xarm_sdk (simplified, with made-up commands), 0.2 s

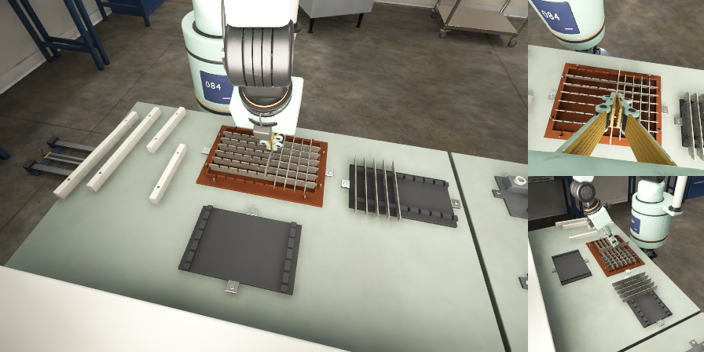R 423 246 89, -42 2 -91, 1 100 1, 1. Camera 909 311 581, -60 -10 -79, -20 98 3
arm.set_servo_cartesian([422.8, 245.7, 89.3, 179.2, -25.1, 179.8])
arm.set_gripper_position(5)

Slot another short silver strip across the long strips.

arm.set_servo_cartesian([423.2, 244.6, 83.3, 180.0, -25.1, 179.9])
arm.set_gripper_position(0)
